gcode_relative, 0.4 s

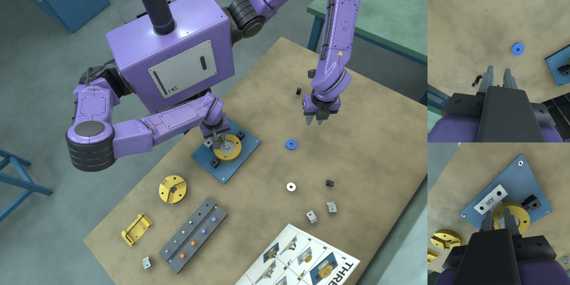R 268 10 69, -1 0 -100, 14 99 0, 26. L 401 311 134, 0 1 -100, -45 -89 -1, 25. Base. Camera 678 -68 898, -44 6 -90, 43 89 -15

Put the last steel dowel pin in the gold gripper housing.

T1 G91 G1 X22.8 Y-22.9 Z43.6 A0.0 B-0.1 C-6.7 S26.4
